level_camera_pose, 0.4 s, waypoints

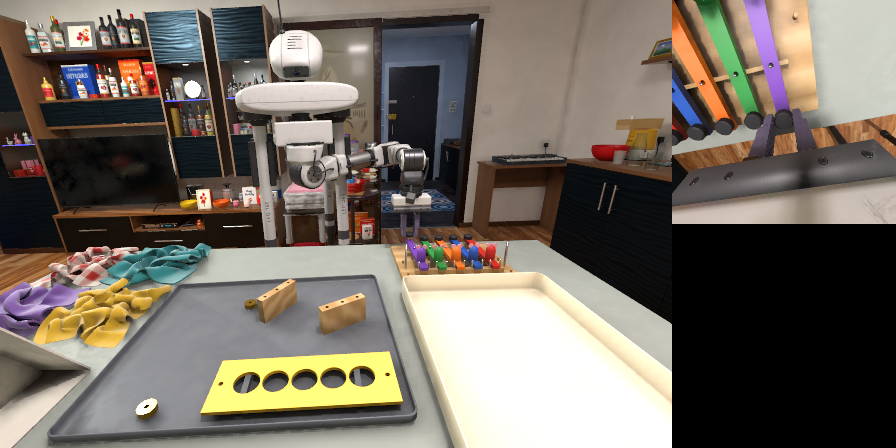R 217 344 891, 0 100 0, -100 0 2, 25. Base. Camera 411, -1 33 95, 100 4 0
R554586473500600500400500502025 B500500500

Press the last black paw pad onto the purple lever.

R554589473500600496400500502000
